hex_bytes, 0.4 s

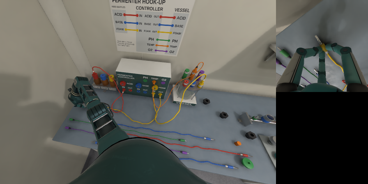R -396 679 396, 0 100 0, 93 0 36, 7, tips 0 -8 149, 18 10 152, -6 3 149. Base. Camera 695, 0 79 61, 100 0 0

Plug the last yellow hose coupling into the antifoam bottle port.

80380A6AB800800800FFF800800800800800800800800800800800800
